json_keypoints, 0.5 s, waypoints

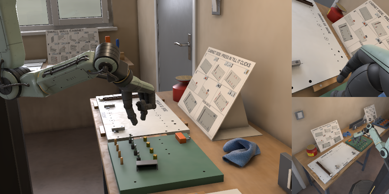R 418 228 78, 4 5 -100, 12 99 5, 10, tips 20 35 149, 21 77 150, 8 52 89, -13 48 79. Base. Camera 1021 -616 457, -54 79 -28, 83 55 -4
{"arm": {"points": [413.4, 221.8, 198.1, 416.2, 212.7, 77.5, 419.9, 242.7, 79.1], "thumb": [19.8, 35.2, 149.2], "index": [20.9, 77.1, 150.2], "middle": [8.3, 52.1, 89.4], "ring": [-13.1, 48.1, 79.4]}, "base": [0.0, 0.0, 0.000]}

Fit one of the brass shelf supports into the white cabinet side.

{"arm": {"points": [442.9, 214.4, 186.8, 440.2, 207.1, 66.1, 449.3, 236.0, 68.0], "thumb": [20.1, 35.9, 149.5], "index": [20.9, 77.4, 150.2], "middle": [8.3, 52.0, 89.5], "ring": [-13.2, 48.0, 79.4]}}
